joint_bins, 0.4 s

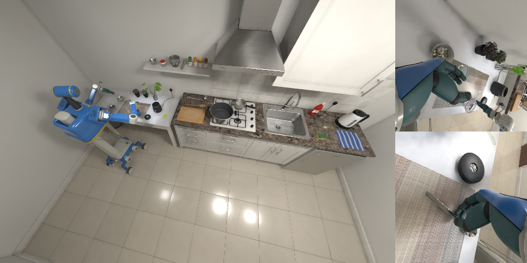R joints 29 62 -44 106 67 -94 150, 459 -278 26, 4 52 -86, -33 -80 -50, 7, tips 16 39 122, 23 62 125, 6 60 124. L joints 27 30 3 92 80 -91 92, 587 159 223, -8 -100 -6, -44 -2 90, 31, tips 15 -24 124, 24 -70 126, 6 -70 125. Torso joints 622. Base. Camera -448 -1580 1569, 50 19 -85, 33 -94 -2

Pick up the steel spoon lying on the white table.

127 125 126 123 124 131 126 38 127 122 130 128 128 129 128 130 129 129 128 128 127 128 128 128 83 128 128 128 128 128 128 128 128 128 128 128 128 128
